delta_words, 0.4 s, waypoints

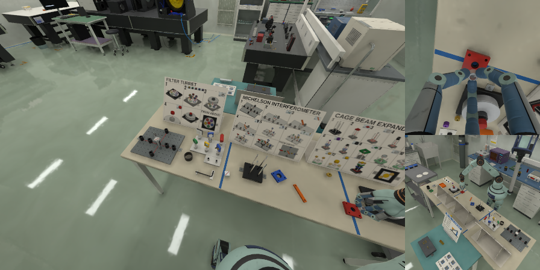R 692 647 117, 1 100 -1, 50 0 87, 13, tips 0 -14 146, 13 7 146, -13 7 146. Base. Camera 699, 0 78 63, 100 0 0

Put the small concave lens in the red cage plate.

R right 1 down 25 away 5 tipaway 0 close 13t501508497i490494495m509494496 B500500500
